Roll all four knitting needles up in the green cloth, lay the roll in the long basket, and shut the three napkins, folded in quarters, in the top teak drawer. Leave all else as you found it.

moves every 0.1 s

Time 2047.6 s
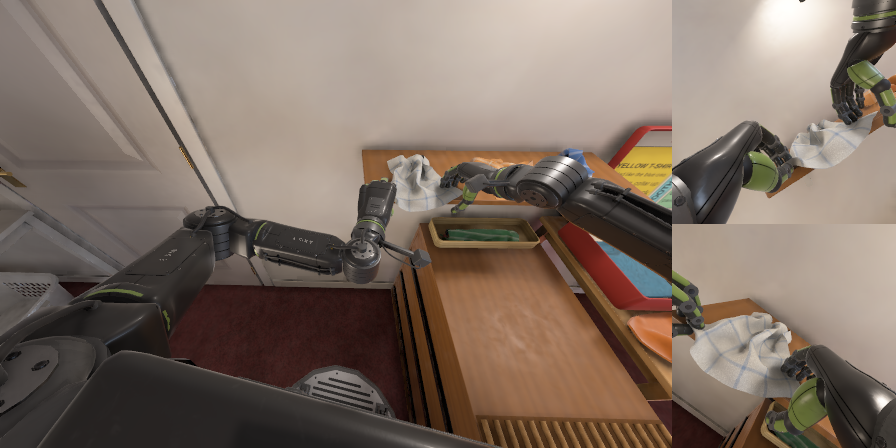C550 R572605356489597522491477597061t515509624i521585625m504585625r487585621l473587609e625567259 L532603352529562573488578439000t516457623i521444625m503444624r488448622l473446609e439594317 E512550

hold
hold
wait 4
R499500497502502500500i500499500m500499500r500499500
R498501495505503500500t500501500m501500500r500496500l499497500
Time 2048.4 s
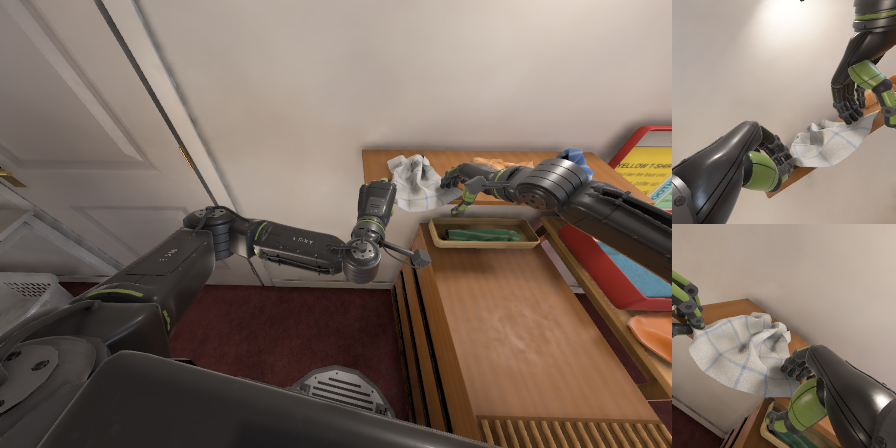C550 R572605355489596524492475597060t515509624i521584625m504585625r487585621l473587609e625567259 L532603352529562573488578439000t516456623i521444625m503444625r488449622l473446609e439594317 E512550

R498502494507504500500t500502500m500499500r500494500l499494500
R498502494508505500500t501500500m501500500r500498500l500498500
R498502493509506500500t500502500i500499500m500499500r500497500l500497500
R497503493509506500500t500501500i500498500m500497500r500502500l500502500
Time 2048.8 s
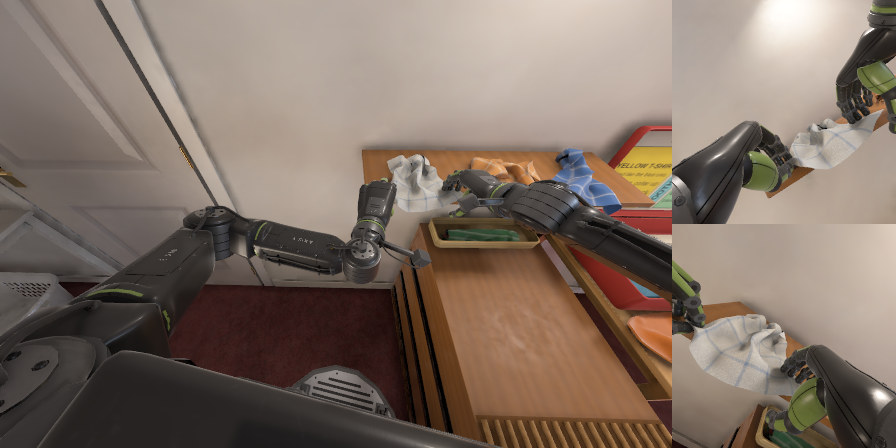C550 R572606353492593537500463593058t515511624i521583625m504585625r487580621l473582609e626571255 L532603352529562573488578439000t516456623i521444625m503444625r488449622l473446609e439594317 E512550

R497502494509505500500t500502500i500499500m500499500r500498500l500498500
R498502494509505500500t500501500i500498500m500497500r500502500l500502500
R498502494508506499500t500502500m500499500r500497500l500497500
R498502494508506499500t500501500i500498500m500498500r500501500l500501500e499509497
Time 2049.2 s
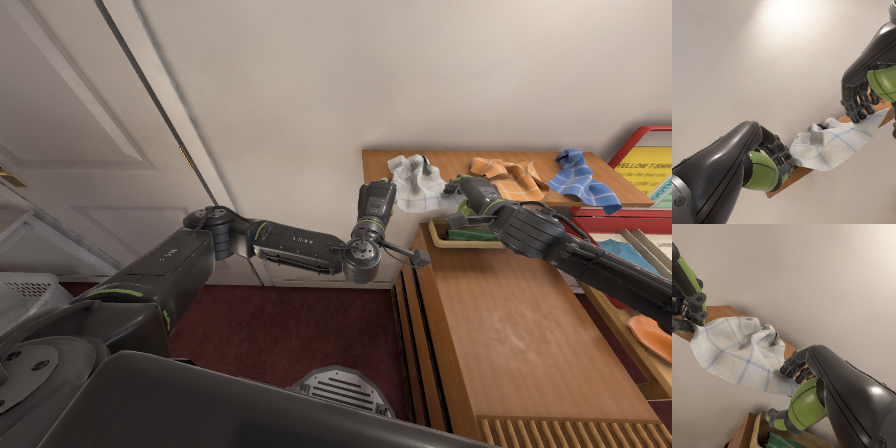C550 R572607352496587549508451587055t515513624i521581625m504583625r487580621l473581609e626577252 L532603352529562573488578439000t516456623i521444625m503444625r488449622l473446609e439594317 E512550

R498502495508505499500t500502500m500499500r500496500l500497500
R498501495508505499500t500501500i500499500m500498500r500501500l500501500
R498501495508505499500t500502500i500499500m500499500r500497500l500496500
R498501495508505498500t500501500i500499500m500498500r500501500l500501500
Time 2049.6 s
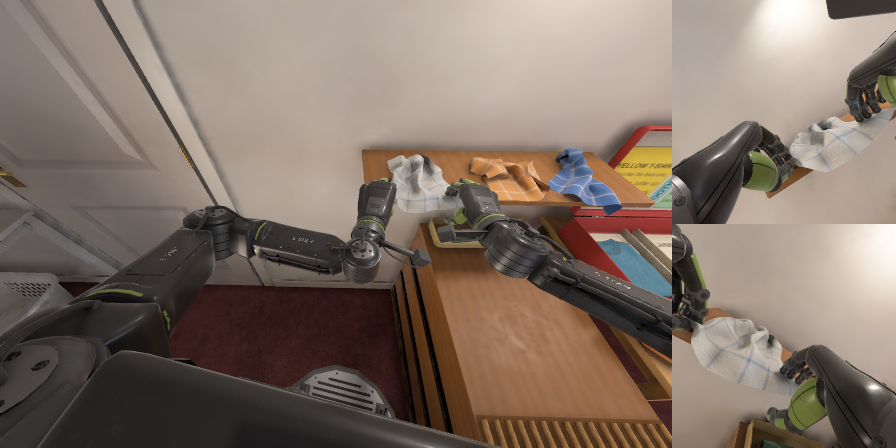C550 R572608350501580560513441579052t515514624i521580625m504581625r487578622l473580609e626581250 L532603353529562573488578439000t516456623i521444625m503444625r488449622l473446609e439593317 E512550

R498501495508505498500t500502500i500499500m500499500r500497500l500497500
R498501496507505499500t500501500i500498500m500498500r500501500l500501500
R498500497505503499500t500502500m500499500r500497500l500496500
R498500498504502499500t499500500i500499500m500498500r500502500l500502500
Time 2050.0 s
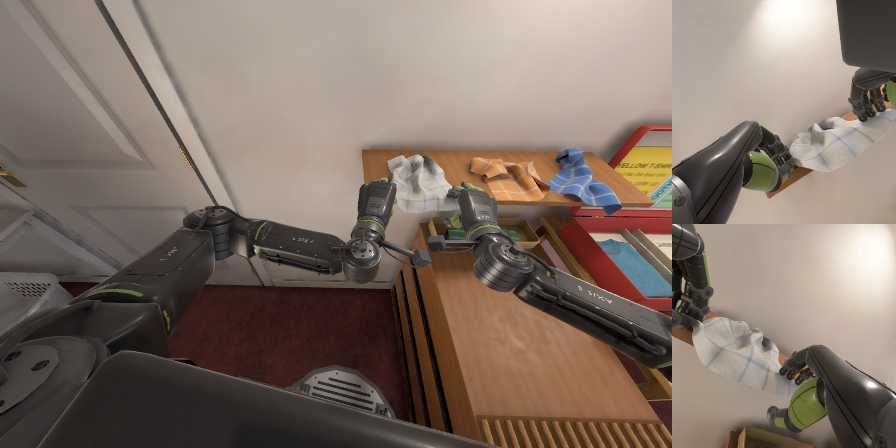C550 R572608349506574567517433573048t515516624i521578625m504579625r487577622l473578609e624585250 L532603353529562573488578439000t516456623i521444625m503444625r488449622l473446609e439593317 E512550

Rl500502500
Rt500499500r500502500
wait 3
Rm499499500
hold
Rt500499500i500501500m500501500r500501500l500501500
R500499499502500499500m500501500
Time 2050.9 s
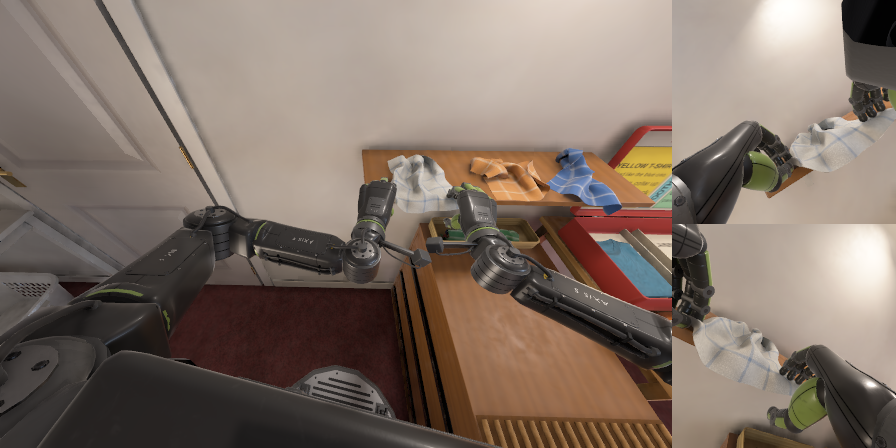C550 R572609349507573568517432572050t515515624i521579625m504579625r487579622l473581609e624586250 L532603353529562573488578439000t516456623i521444625m503444625r488449622l473446609e439593317 E512550

R502498500504500499500t500498500i500502500m500502500r500502500l500502500
R504498500506499499500i500502500
R505498500507498498500t500498500i500502500m500502500r500502500l500502500
R505499501506498498500t500498500i500502500m500502500r500502500l500502500
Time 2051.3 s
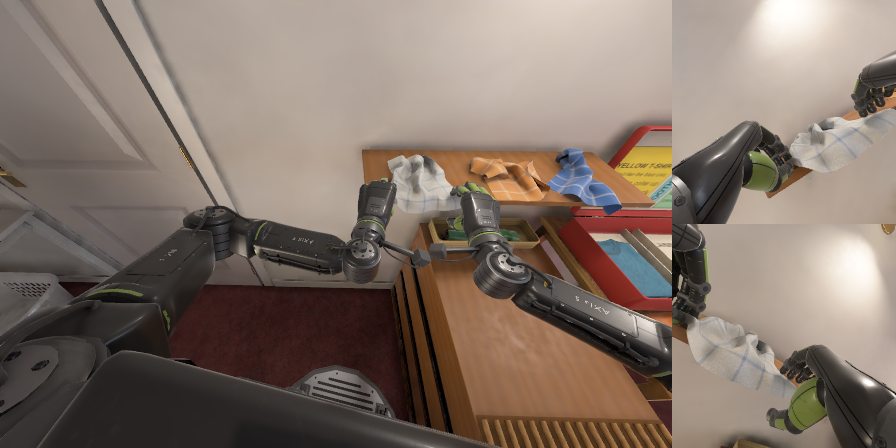C550 R574608350507567574514426565054t515513624i521581625m504581625r487581622l473584609e625587247 L532603352529562573488578439000t516456623i521444625m503444625r488449622l473446609e439593317 E512550

R504498501505499499500i500501500m500501500
R504498501504500499500
R504499502503500499500t500501500m500499500r500499500l500499500
R504499503t500501500
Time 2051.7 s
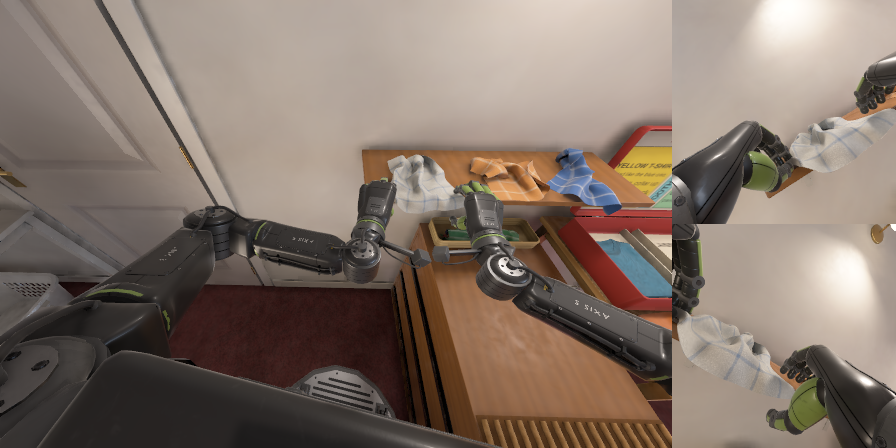C550 R576608351507563577513422562055t515512624i521582625m504582625r487582622l473585609e625588246 L532603353529562573488578439000t516456623i521444625m503444625r488449622l473446609e439593317 E512550

R504499503501499500500i500499500
R504498503501499500500
R503498503501500500500t500501500m500499500l500499500
R502498503i500499500
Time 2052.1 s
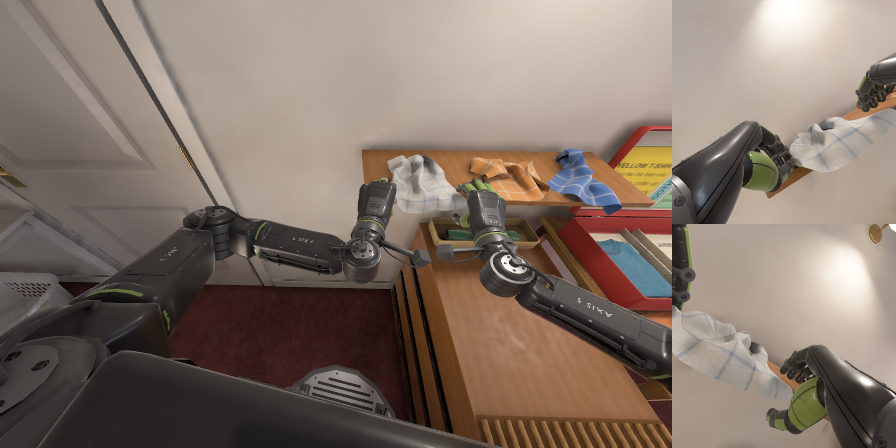C550 R578608353507562578513422561053t515513624i521581625m504581625r487582622l473583609e625588245 L532603353529562573488578439000t516456623i521444625m503444625r488449622l473446609e439593317 E512550

Rt500502500i500498500m500498500r500498500l500498500
R500498500t500502500i500499500m500499500r500497500l499497500
R499497499t500501500i500499500m500499500r500499500l499499500
R499496499499500500500t500502500i500499500r500496500l500497500e502495502
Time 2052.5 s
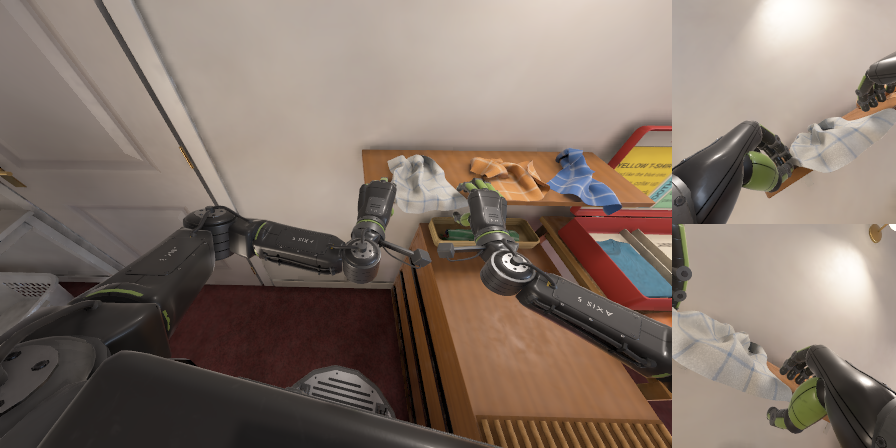C550 R579607353507562578513422561050t515514624i521579625m504579625r487579622l472581609e625587245 L532603353529562573488578439000t516456623i521444625m503444625r488449622l473446609e439593317 E512550

R499496498498500500500m500499500r500494500l500495500
R499495498498501500500t500505500i500495500m500495500
R498494498497501500500i500495500m500495500r500495500l500495500 L498498499
R498493498497501501500t500504500i500495500m500495500
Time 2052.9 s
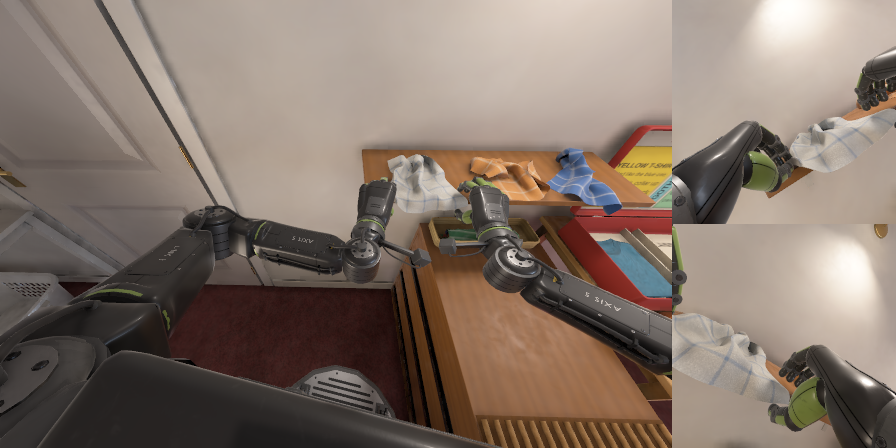C550 R579606353507565576513424563042t515518624i521575625m504575625r487573622l473575609e626585246 L532603352529562573488578439000t516456623i521444625m503444625r488449622l473446609e439593317 E512550

R498494498497501501500t500504500i500495500m500495500r500496500l500495500
R498494498497500501500t500504500i500495500m500495500r500497500
R498494498497500500500t500504500i500495500m500495500r500495500l500496500
R499495498497501500500t500504500i500495500m500495500l500497500
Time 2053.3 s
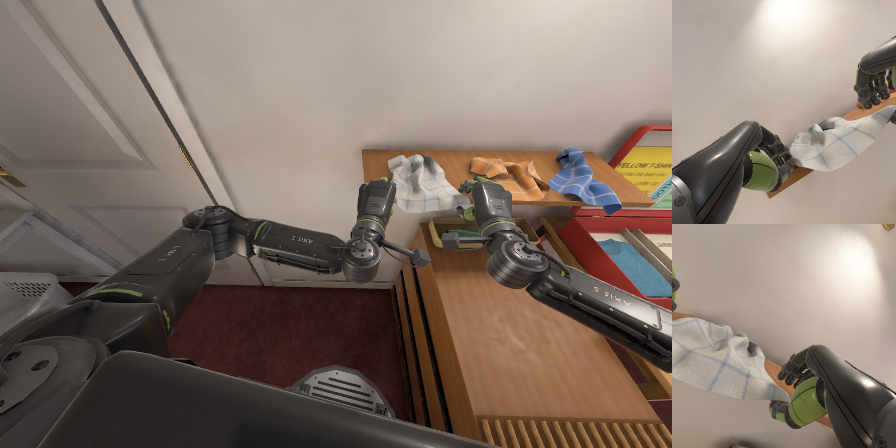C550 R579604352507569572515427567030t515523624i521568626m504568625r487567622l473569609e626583247 L532603353529562573488578439000t516456623i521444625m503444625r488449622l473446609e438593317 E512550

R499496498t500505500
R499496499499500500500t500502500m500499500r500495500l500495500
Rt500502500i500498500m500499500r500494500l500494500 L499499499
Rt500502500i500499500r500501500l500501500
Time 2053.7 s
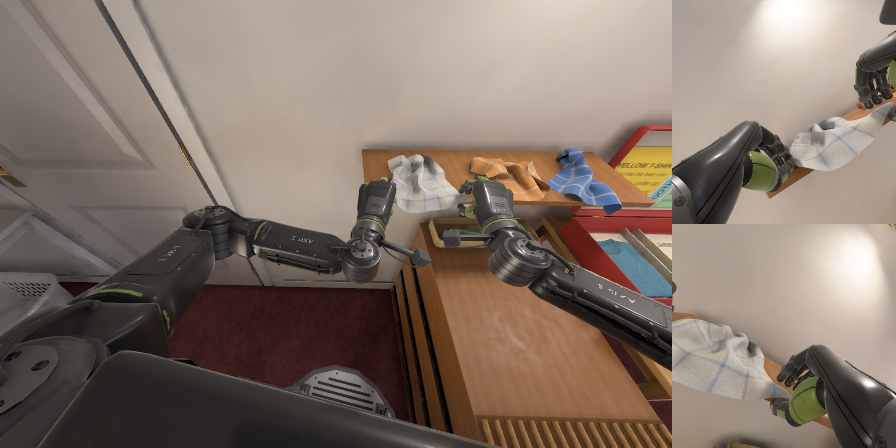C550 R579603352507570571515429568024t515527625i521565626m504566625r487562622l473564609e627582247 L532603353529562573488578439000t516456623i521444625m503444625r488449622l473446609e439593317 E512550

hold
Ri500501500
hold
hold
hold
hold
hold
R498499499
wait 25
Rt500499500m500501500r500501500
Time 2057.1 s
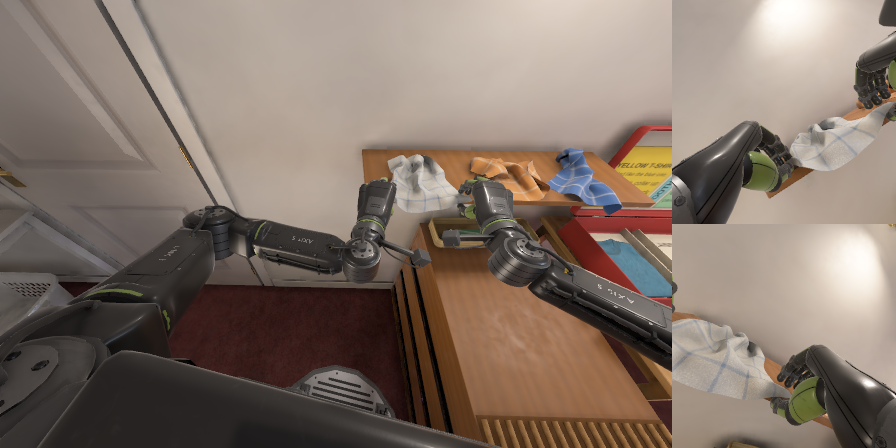C550 R578603352507570571515429568023t515528625i521566626m504565625r487566622l473568609e626582247 L532603353529562573488578439000t516456623i521444625m503444625r488449622l473446609e439593317 E512550

R501499499500498501500
R502500500500495501500i500501500m500501500l500501500
R503500500500492502500
R503500500500492502500t500499500i500501500m500501500r500501500l500501500
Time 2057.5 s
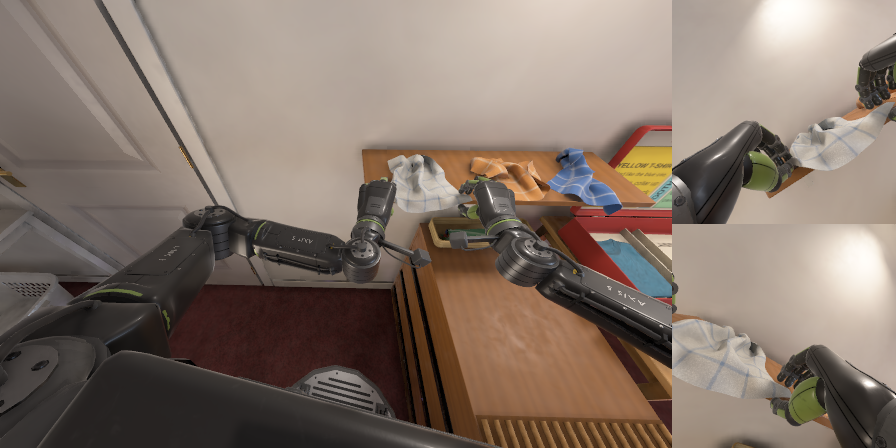C550 R579603352501570571512429569024t515527625i521566626m504566625r487567622l473569609e628581244 L532603352529562573488578439000t516456623i521444625m503444625r488449622l473446609e439593317 E512550

R503501500500493502500l500501500
R501501499500495501500
R501502499
R499502499500499500500
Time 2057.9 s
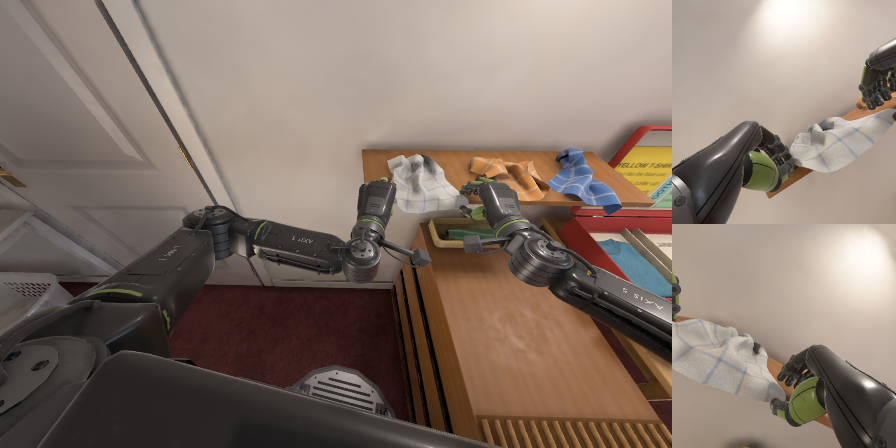C550 R580604352495570571508429570026t515527625i521567626m504567625r487568622l473569609e629579241 L532603353529562573488578439000t516456623i521444625m503444625r488449622l473446609e438593317 E512550

R498503499
R499504499
R499503499
R498502499
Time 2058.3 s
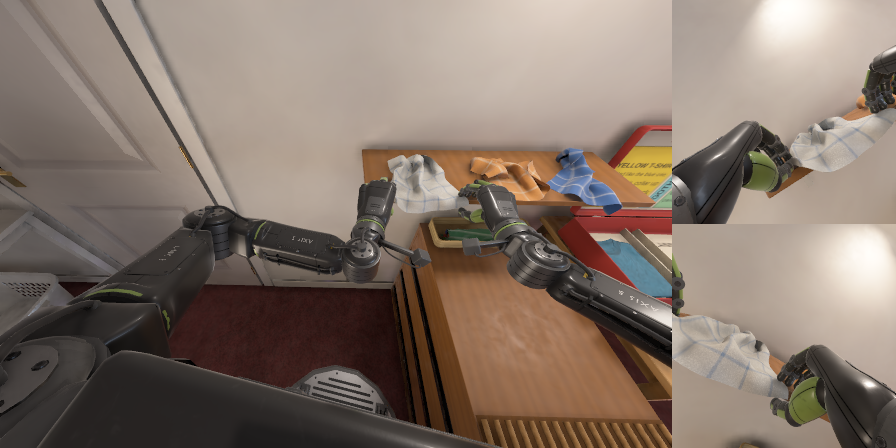C550 R580606352494570571508429570026t515527625i521567626m504567625r487568622l473570609e629580241 L532603353529562573488578439000t516456623i521444625m503444625r488449622l473446609e438593317 E512550

R498501498501500500500
R499501497503500500500m500499500
R499501496504500499500
R499500496505500499500t500501500i500499500m500497499r500499500l500499500
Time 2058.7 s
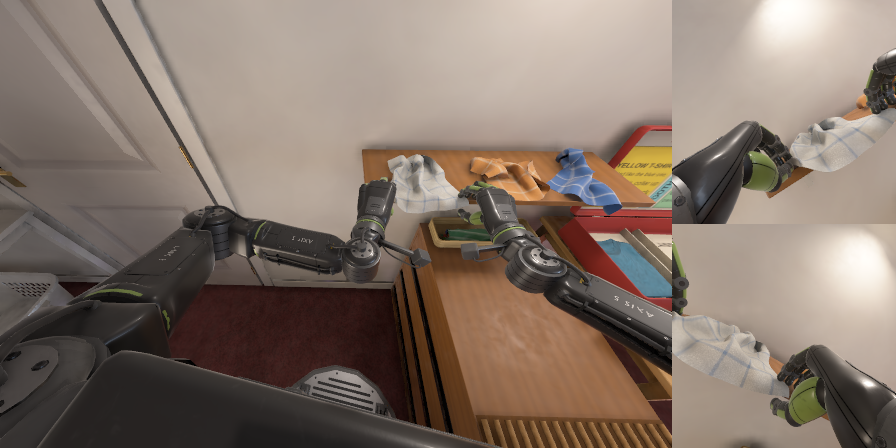C550 R580607352494568573508427568027t515527625i521567626m504569626r487568622l473570609e628582240 L532603353529562573488578439000t516456623i521444625m503444625r488449622l473446609e439593317 E512550

R499500496506500499500m500496499
R499501496507500499500t500502500m500498500r500495500l500496500
R498501496506500500500t500501500m500498500r500499500l500499500e499504498
R498500497504500500500r500501500e499502500
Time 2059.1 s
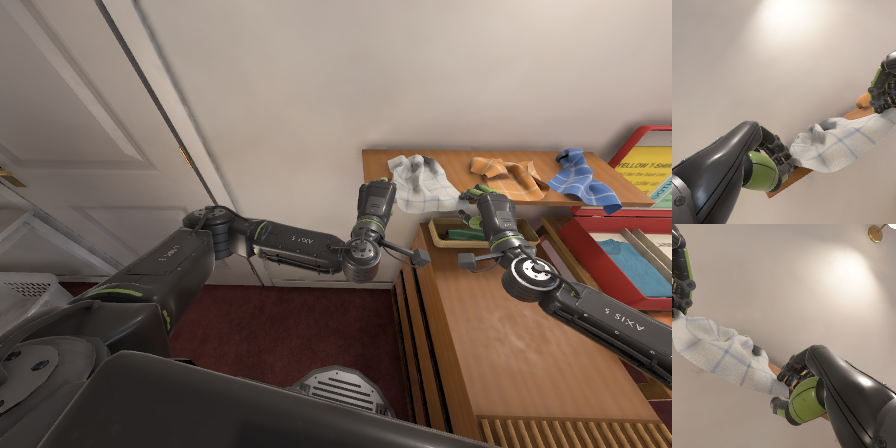C550 R580607350495560580507421560024t515528625i521566626m504567626r487565622l473567609e628584238 L532603353529562573488578439000t516456623i521444625m503444625r488449622l473446609e438593317 E512550

R499500498m501497499
R499500499501500500500
R499499499
hold
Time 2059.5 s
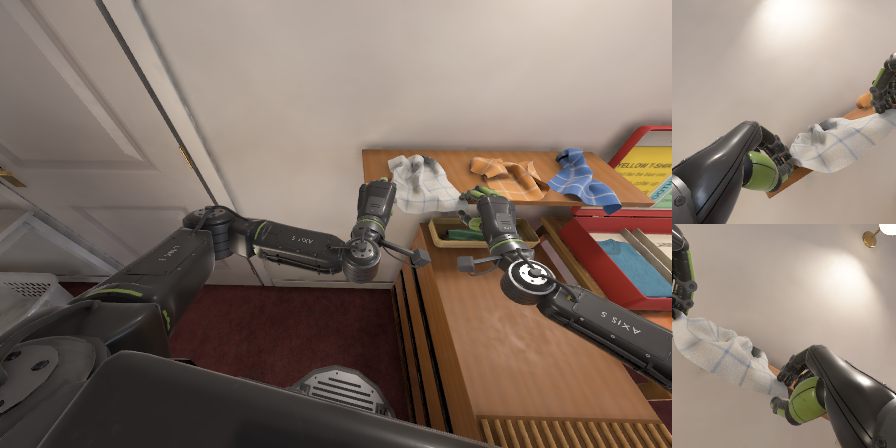C550 R580607350495558581507419559023t515528625i521566626m505567626r487567622l473568609e628585238 L532603353529562573488578439000t516456623i521444625m503444625r488449622l473446609e439593317 E512550

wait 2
Rm499497499
hold
Rt500498500i500501500m499499499r500502500l500502500
R499499500
R499500501t500496500i500503500m500502499r500503500l500504500
R499500502
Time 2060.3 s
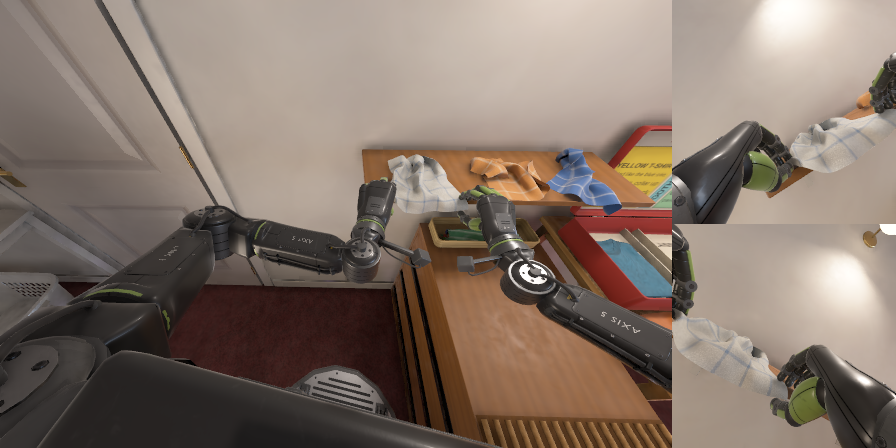C550 R580607350495558581507419559027t515526625i521568626m503567624r487569622l473570609e628585238 L532603353529562573488578439000t516456623i521444625m503444625r488449622l473446609e439593317 E512550

R498499503501500500500t500497500i500504500m501504500r500503500l499504500
R498498503t500498500m501504500
R498498503m500503501l500501500
R498498503m500501501
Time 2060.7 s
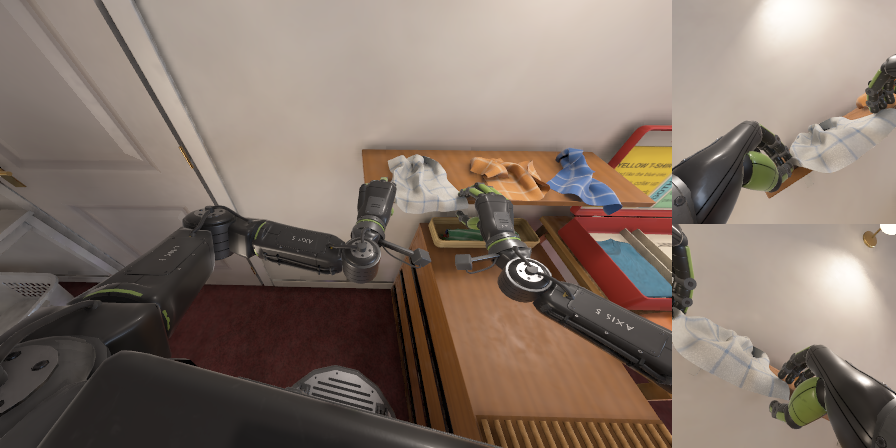C550 R580608352495558581507419558034t515523625i521571626m504572625r487572622l472574609e627586239 L532603353529562573488578439000t516456623i521444625m503444625r488449622l473446609e438593317 E512550

R498497504i500499500m500499501
R498497504499500499500m500499500
R498496503t500502500r500494500l500494500
R498496501499500500500t500503500i500498500
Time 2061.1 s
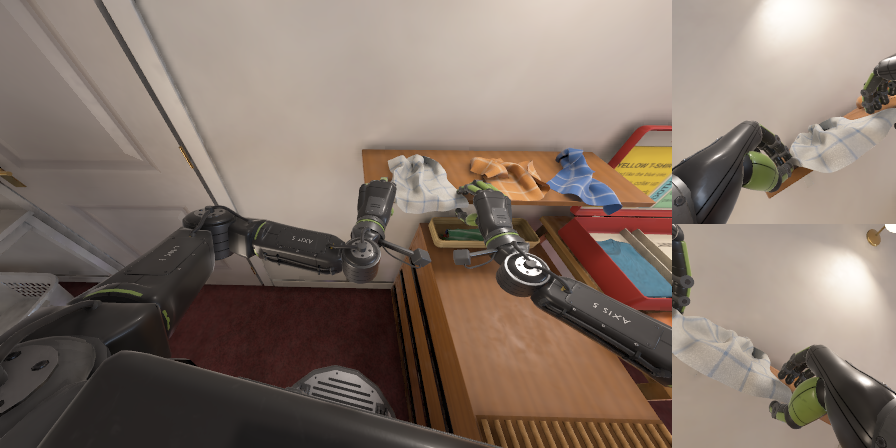C550 R580607354495559581506419559033t515523625i521571626m504571625r487570622l473572609e627586241 L532603353529562573488578439000t516456623i521444625m503444625r488449622l473446609e438593317 E512550

R499496499498500500500t500501500m500499500
R499495498498500500500t500502500i500498500r500497500l500497500
R498494497498500501500t500504500i500495500m500495500r500499500l500499500
R498495497498500500500m500495500
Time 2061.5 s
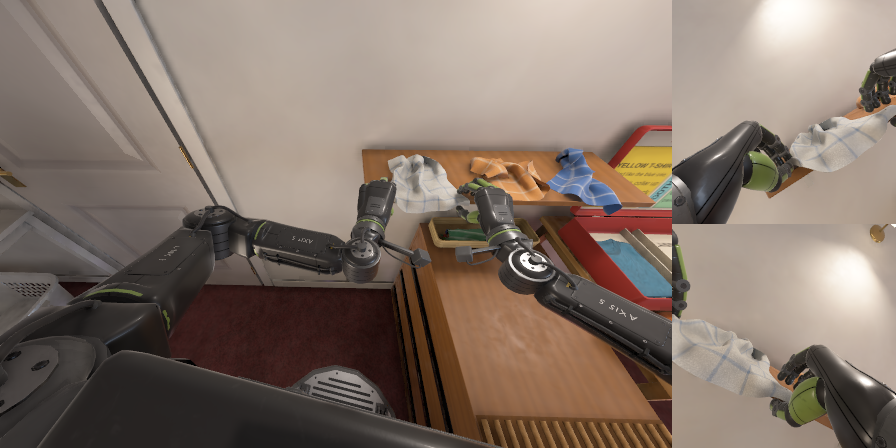C550 R580606354495561579507421561029t515525625i521568626m504570625r487565622l473567609e627584241 L532603353529562573488578439000t516456623i521444625m503444625r488449622l473446609e438593317 E512550

R498495497498500500500t500505500i500495500m500495500r500498500l500498500
R498495498498500500500t500502500i500498500m500499500r500495500l500495500
R499495498498500500500t500502500i500498500r500495500l500494500
R499495498m500498500l500497500
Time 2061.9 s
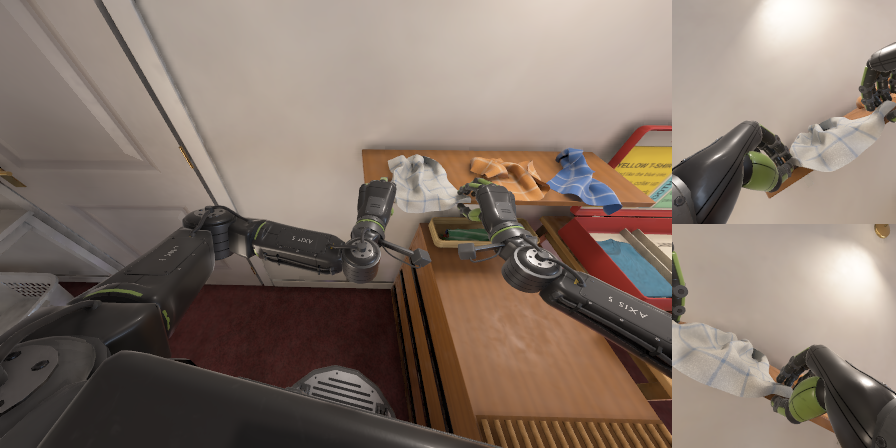C550 R579604353495563577507423564019t515530625i521563626m504565625r487561622l473562609e628583241 L532603353529562573488578439000t516456623i521444625m503444625r488449622l473446609e438593317 E512550

R499496498499500500500t500502499i500498499m500499499r500497500l500498500
Rt500501500i500499500m500498500r501500500l499500500
Rt500502500i500498500m500501500r500498500l500498500
hold
Rt500502500m500499500l500498500
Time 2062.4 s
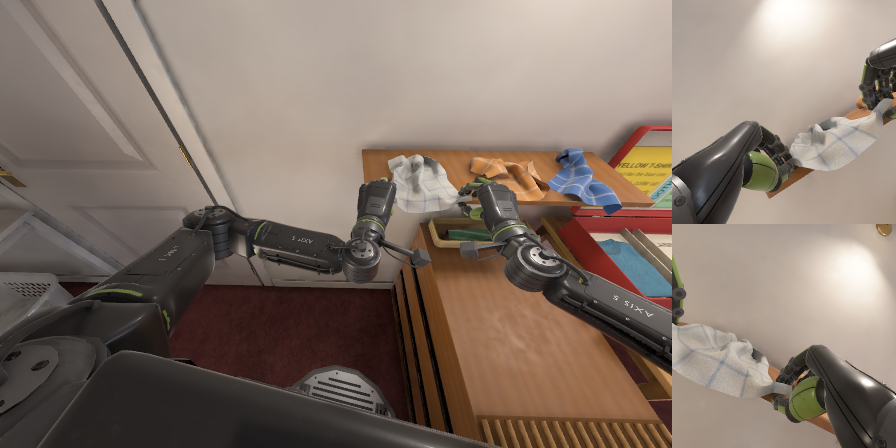C550 R579603352495564577507424564014t516533624i521560625m504564625r487557622l473559609e628582241 L532603353529562573488578439000t516456623i521444625m503444625r488449622l473446609e438593317 E512550

Ri500499500m500499500r500499500
Rt500502500
Ri500499500m500499500r500499500l500499500
Ri500499500r500499500
R498498499i500499500m500499500r500498500l500499500
R498497499i500499500m500499500l500499500
R499496498l500499500
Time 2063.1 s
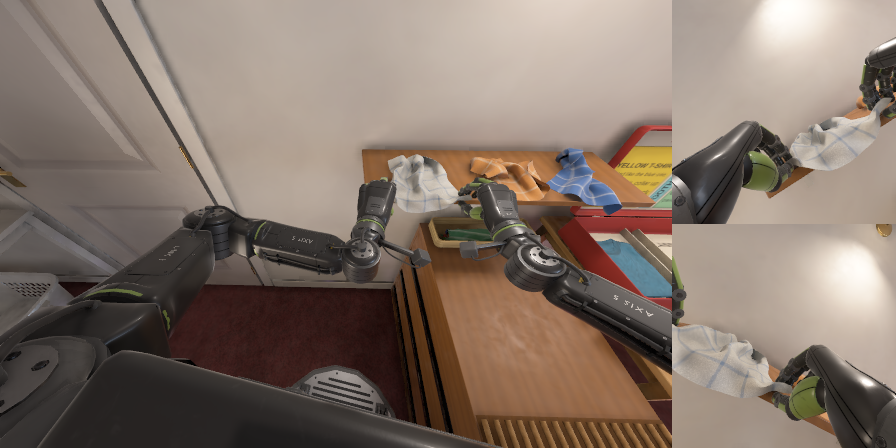C550 R579603352495564577507424564010t516535624i521558625m504562625r487555622l473557609e628582241 L532603353529562573488578439000t516456623i521444625m503444625r488449622l473446609e438593317 E512550

Rt499501500m500499500l500499500
R499497499501500500500i500499500l500499500
Rm500499500r500499500
Rt500501500i500499500l500499500
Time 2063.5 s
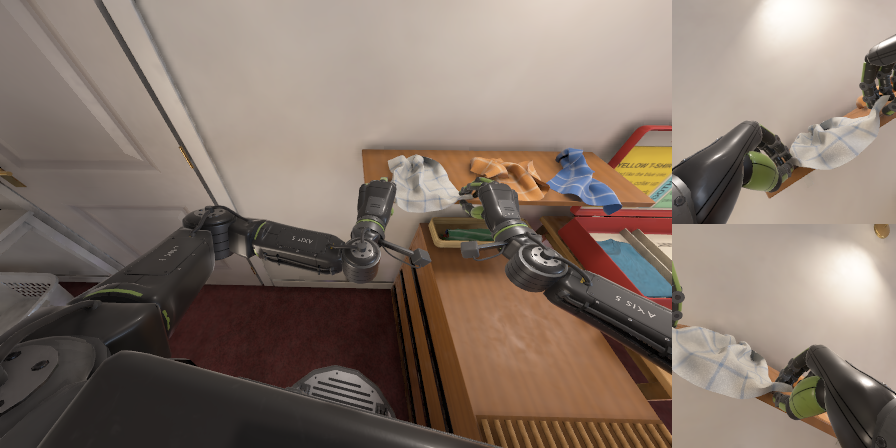C550 R579602352495564577507423564009t515536624i521557625m504561625r487554622l473556609e628582240 L532603353529562573488578439000t516456623i521444625m503444625r488449622l473446609e438593317 E512550

Rt500502500i500499500m500499500
Rt500502499m500499500r500499500l500499500
Ri500498499m500499500l500499500
Rm500499500r500499500
R498500499i500499500
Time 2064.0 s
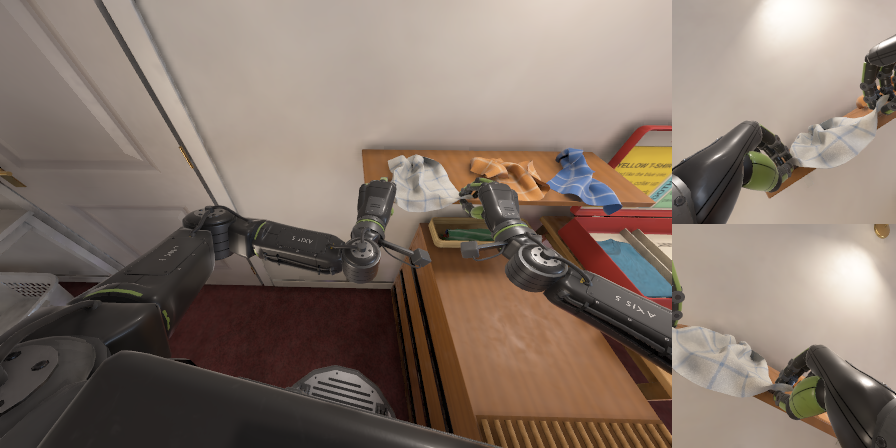C550 R579602352495564577507423564005t515538624i521555625m504560625r487553622l473555609e628582240 L532603353529562573488578439000t516456623i521444625m503444625r488449622l473446609e438593317 E512550

hold
R499499499
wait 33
Rt500505499i500498499m500498500
Rt501512497i500494498m500497499
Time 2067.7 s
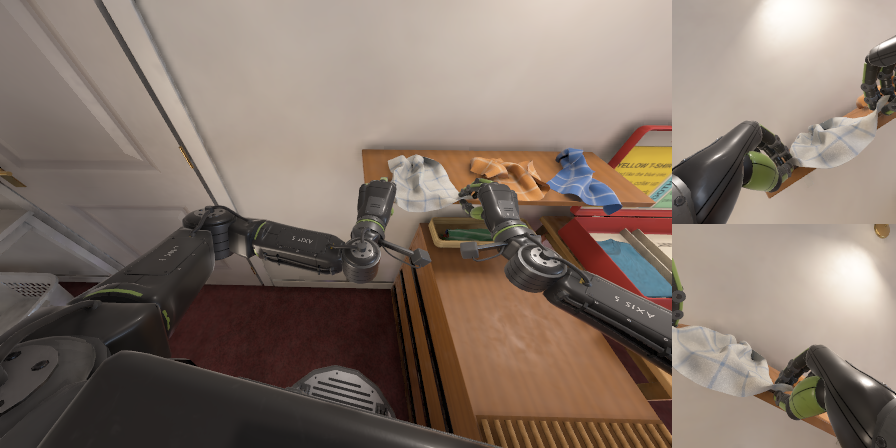C550 R579603352495564577507423564003t515539623i521555625m504559625r487553622l473555609e628582240 L532603353529562573488578439000t516456623i521444625m503444625r488449622l473446609e438593317 E512550

Rt502517494i499491497m500495498
Rt502516493r500499500l500499500
Ri499490496m500496498l500498500
Rt502515494
Rm500496499
hold
Rt502515494r500499500
Ri499489496
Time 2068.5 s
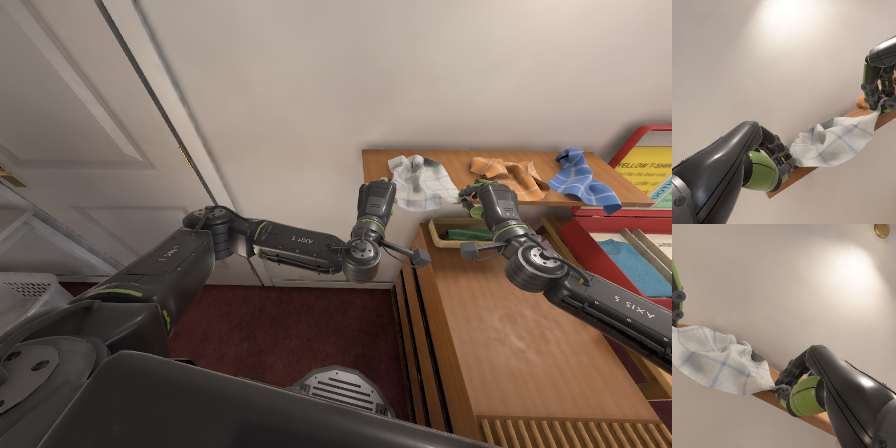C550 R579603352495564577507423564000t515542623i521555625m504557625r487551622l473553609e628582240 L532603353529562573488578439000t516456623i521444625m503444625r488449622l473446609e438593317 E512550

R499497497 L499497498
R498494494 L499494495
R498491492 L499491491
R498489490 L498489489
